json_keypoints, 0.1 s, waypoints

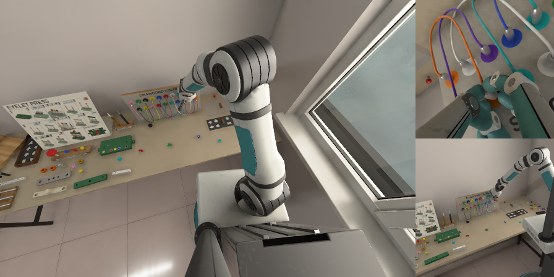R 675 261 201, 61 11 -78, 77 15 62, 36, tips 0 28 100, 10 -4 145, 16 19 144, -16 20 146, -4 -5 142. Base. Camera 4 183 837, 48 -4 -87, -8 -100 0
{"arm": {"points": [601.5, 247.1, 294.4, 653.8, 256.4, 183.2, 696.8, 264.7, 218.2], "thumb": [0.0, 28.1, 100.2], "index": [10.4, -4.4, 144.8], "middle": [15.6, 19.3, 143.8], "ring": [-15.7, 19.7, 146.2], "little": [-4.2, -5.5, 142.4]}, "base": [0.0, 0.0, 0.000]}

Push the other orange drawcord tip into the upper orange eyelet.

{"arm": {"points": [610.4, 247.7, 294.0, 665.4, 257.8, 184.4, 706.2, 265.7, 219.0], "thumb": [0.0, 27.9, 100.8], "index": [-2.8, 0.4, 138.1], "middle": [13.6, 15.6, 140.9], "ring": [-17.7, 19.0, 145.8], "little": [10.6, 2.2, 131.0]}, "base": [-0.4, -0.1, 0.000]}
